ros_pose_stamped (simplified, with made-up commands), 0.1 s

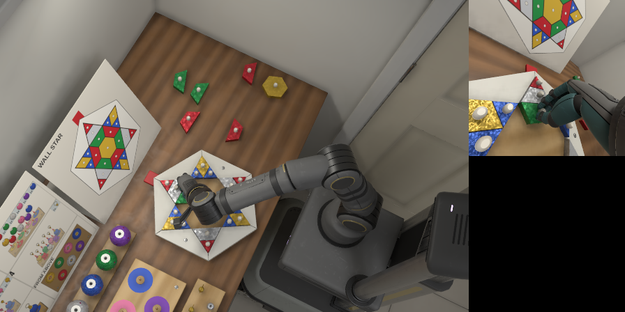R 492 155 38, -4 -4 -100, 77 -63 0, 4, tips 12 29 104, 20 44 105, 5 47 105. Base. Camera 324 559 1461, 7 -37 -93, -90 -43 11
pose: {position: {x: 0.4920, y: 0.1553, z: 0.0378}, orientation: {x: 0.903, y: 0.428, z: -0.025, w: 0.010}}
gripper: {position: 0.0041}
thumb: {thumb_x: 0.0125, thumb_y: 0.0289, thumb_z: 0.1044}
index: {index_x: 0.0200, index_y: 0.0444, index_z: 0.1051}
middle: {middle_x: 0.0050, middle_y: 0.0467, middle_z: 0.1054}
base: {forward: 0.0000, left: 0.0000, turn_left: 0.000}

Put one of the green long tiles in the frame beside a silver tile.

pose: {position: {x: 0.4922, y: 0.1550, z: 0.0374}, orientation: {x: 0.903, y: 0.428, z: -0.025, w: 0.010}}
gripper: {position: 0.0081}
thumb: {thumb_x: 0.0124, thumb_y: 0.0262, thumb_z: 0.1047}
index: {index_x: 0.0202, index_y: 0.0467, index_z: 0.1053}
middle: {middle_x: 0.0050, middle_y: 0.0491, middle_z: 0.1058}
base: {forward: -0.0001, left: 0.0000, turn_left: 0.000}
